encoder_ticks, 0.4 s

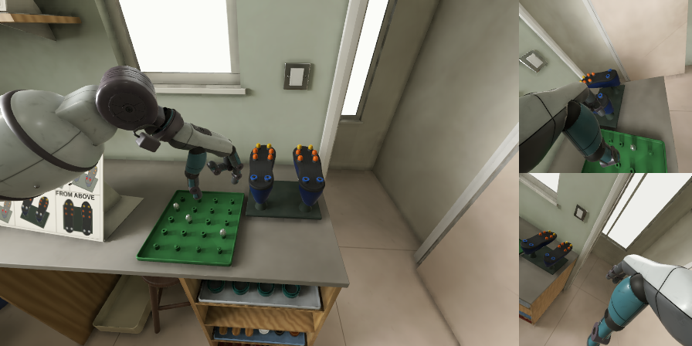R joints 105 82 -18 124 -84 109 -142, 468 -432 470, 0 0 -100, 100 0 0, 119, tips 21 -14 152, 30 130 154, 6 130 155. L joints 101 57 -56 125 83 -73 10, 622 126 201, 2 -1 -100, -58 81 -2, 53, tips 21 -5 153, 21 -102 154, 9 -54 93. Torso joints 369. Base. Head 3 36. Camera 242 5 514, 81 4 -59, 5 -100 0
3247,2986,1848,3459,1089,3290,436,119,21,-14,152,30,130,154,6,130,155,3200,2691,1414,3468,2993,1219,2164,53,21,-5,153,21,-102,154,9,-54,93,369,0,0,2048,2082,2457

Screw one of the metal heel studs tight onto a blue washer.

3248,2986,1848,3459,1089,3292,436,119,21,-14,152,30,130,154,6,130,155,3104,2716,1393,3472,2964,1292,2073,30,21,-21,153,23,-85,154,9,-54,92,369,0,0,2048,2083,2457
